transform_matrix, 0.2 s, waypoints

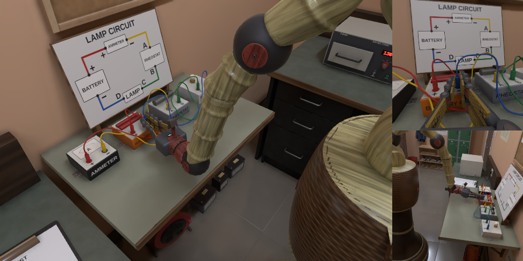R 747 70 74, 98 -18 -6, -18 -98 1, 11. Base. Camera 112 548 710, 48 -57 -66, -76 -64 0
matrix: 0.064 -0.177 0.982 0.747 -0.002 -0.984 -0.177 0.070 0.998 0.009 -0.063 0.074; gripper: 0.011
base: 0.000 0.000 0.000

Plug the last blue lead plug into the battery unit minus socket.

matrix: 0.059 -0.178 0.982 0.747 -0.001 -0.984 -0.178 0.071 0.998 0.009 -0.058 0.074; gripper: 0.024
